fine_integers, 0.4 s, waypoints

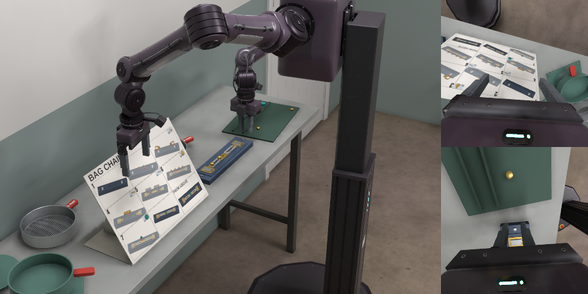R 353 -232 61, 0 0 -100, -99 16 0, 26. L 434 463 288, 0 0 -100, 0 100 0, 110. Base. Camera -409 1855 1259, 33 -80 -50, -93 -38 -2
35261,-23242,6066,20320,-23929,-54,2584,43400,46250,28800,-10,-31395,38,11000,0,0,0

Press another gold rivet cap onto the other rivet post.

33737,-33064,5455,20307,-23947,-54,2584,43401,46192,28829,-8,-31406,13,11000,-22,-20,-2
